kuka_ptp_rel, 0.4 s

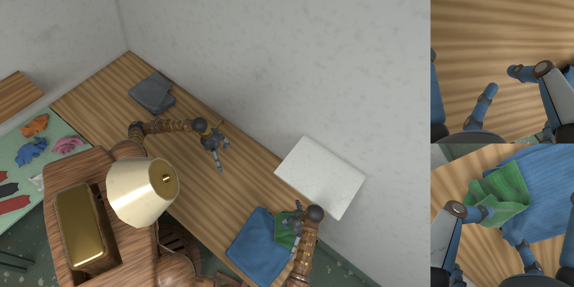R joints 45 71 -79 94 -106 102 86, 721 -248 989, -4 3 -100, -76 65 5, 45, tips 0 -33 179, 144 0 159, 0 32 179, -145 0 158. L joints 81 53 -80 136 -122 98 20, 572 317 1027, 39 -16 -91, 84 -34 42, 30, tips 0 25 179, 144 0 160, 0 -25 179, -146 0 158. Torso joints 363. Base. Camera 114 -361 2520, 26 42 -87, 90 -44 6

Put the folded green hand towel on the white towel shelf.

R: PTP_REL {A1 -1.90, A2 0.76, A3 -2.11, A4 -5.87, A5 1.76, A6 -3.77, A7 4.53}
R: GRIP(45.4)
L: GRIP(30.5)
